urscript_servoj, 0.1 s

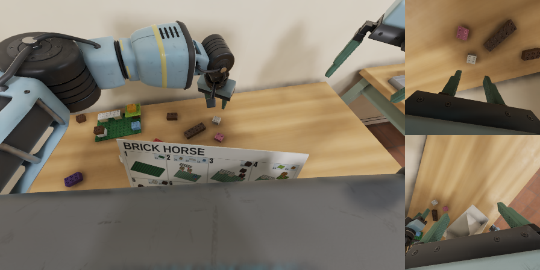R joints 134 68 -79 117 -71 110 -87, 400 -340 352, 0 0 -100, -65 -76 0, 110. L joints 118 0 -101 73 -94 72 46, 554 -75 136, 17 -10 -98, 47 88 0, 51. Torso joints 401. Base. Head -3 60. Camera 182 -4 549, 50 -3 -87, -5 -100 0
servoj([2.3465, 1.1926, -1.3796, 2.0496, -1.2405, 1.9268, -1.5115]) # right
rq_move(0) # right
servoj([2.0567, 0.0070, -1.7552, 1.2757, -1.6465, 1.2545, 0.8071]) # left
rq_move(138) # left
set_torso([0.401])
set_base([0.000, 0.000, 0.0000])
set_head([-0.0520, 1.0521])

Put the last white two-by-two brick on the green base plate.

servoj([2.0527, -0.0402, -1.7497, 1.2222, -1.6501, 1.2543, 0.8261]) # left
set_base([0.000, 0.000, 0.0002])
